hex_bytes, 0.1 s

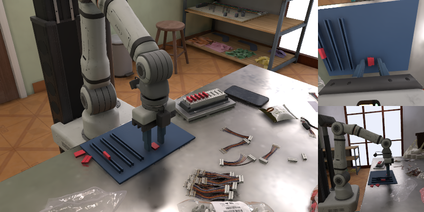R -7 499 621, 0 100 0, 74 0 67, 37. Camera 1271, 1 52 85, 100 -1 0

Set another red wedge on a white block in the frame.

7FF7FF7C07BD7F973EAA7
